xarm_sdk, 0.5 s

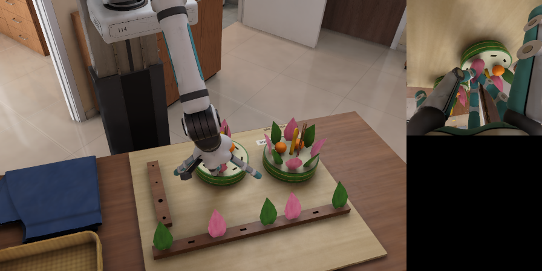R 612 52 115, -26 33 -91, -76 51 40, 5, tips 0 -7 147, 113 -36 129, 7 10 147, -7 9 147, -112 -36 130. Base. Camera 1191 -288 818, -67 34 -67, 46 89 -1
arm.set_servo_cartesian([611.7, 51.5, 115.4, 156.1, 7.1, -126.7])
arm.set_gripper_position(25)
arm.move_thumb(0.0, -7.3, 146.5)
arm.move_index(112.8, -36.3, 129.3)
arm.move_middle(6.6, 9.9, 146.8)
arm.move_ring(-6.9, 9.5, 146.7)
arm.move_little(-112.1, -36.3, 129.9)
base.move(0.0, 0.0, 0.0)

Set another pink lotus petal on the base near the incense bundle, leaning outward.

arm.set_servo_cartesian([611.9, 50.5, 116.4, 156.1, 7.1, -126.7])
arm.set_gripper_position(41)
arm.move_thumb(0.0, -8.3, 146.5)
arm.move_index(113.1, -36.4, 129.5)
arm.move_middle(7.3, 11.0, 146.5)
arm.move_ring(-7.5, 10.5, 146.5)
arm.move_little(-113.1, -36.3, 129.4)
base.move(-0.1, 0.0, 0.0)
